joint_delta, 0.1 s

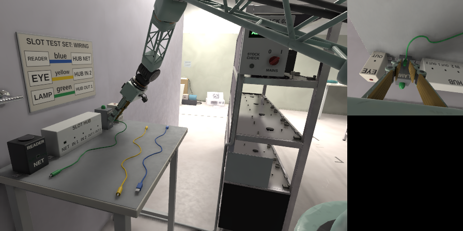R joints 53 64 70 -121 -35 81, 830 -774 77, 62 0 -79, 0 100 0, 30. Torso joints 189. Base. Camera 234 176 418, 24 -93 -29, -96 -27 4

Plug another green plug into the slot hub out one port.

R502496503499496496500 B500500500
